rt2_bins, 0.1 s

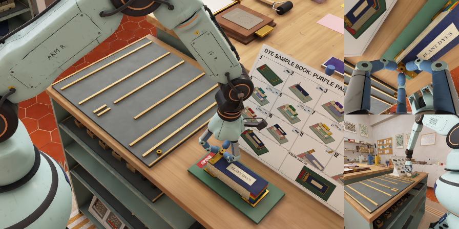R 442 -267 58, 1 0 -100, -98 -21 -1, 21, tips 0 -19 133, 16 9 132, -16 9 132. Base. Camera -174 -639 880, 53 48 -70, 70 -72 3

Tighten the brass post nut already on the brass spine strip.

0 128 128 128 128 128 168 216 128 128 128 128 128 128 128 128 128 128 128 128
